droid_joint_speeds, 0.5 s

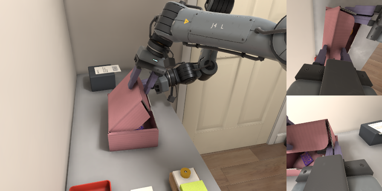R joints 3 31 -68 77 60 -7 42, 462 -233 93, 98 -3 -20, -2 -100 2, 7. L joints 36 -4 -66 73 -43 -77 16, 464 -127 156, 42 -2 -91, -91 3 -42, 46. Torso joints 688. Camera 581 469 497, -18 -83 -52, -98 21 0

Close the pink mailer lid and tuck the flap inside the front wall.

[-0.05, 0.03, -0.01, 0.07, 0.04, 0.00, -0.03, 0.79, 0.01, 0.00, -0.01, -0.01, 0.00, 0.02, -0.01, 0.51, 0.000]
